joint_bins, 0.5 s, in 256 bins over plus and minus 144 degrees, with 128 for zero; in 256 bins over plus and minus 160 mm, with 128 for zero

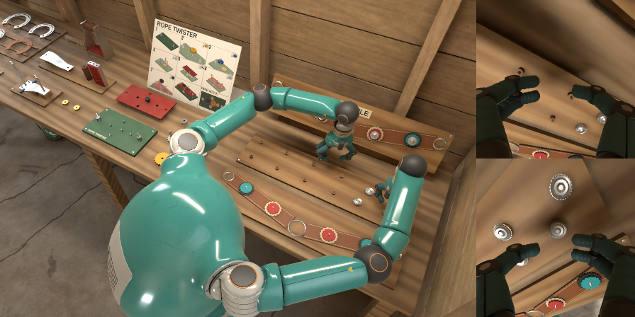R joints 110 40 -57 60 -99 103 -50, 638 -122 900, -1 1 -100, 5 -100 -1, 41, tips 0 -29 130, 12 28 131, -12 28 131. L joints 109 49 -60 81 -91 102 30, 581 119 907, -1 -1 -100, 90 -44 0, 41, tips 0 30 130, 12 -28 130, -12 -29 131. Torso joints 374. Base. Camera 1 -492 1949, 20 57 -80, 93 -37 -3

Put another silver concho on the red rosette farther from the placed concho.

126 127 127 125 127 125 126 62 128 134 128 128 122 128 128 121 128 128 128 128 128 128 128 128 83 128 128 128 128 128 128 128 128 128 128 128 128 128
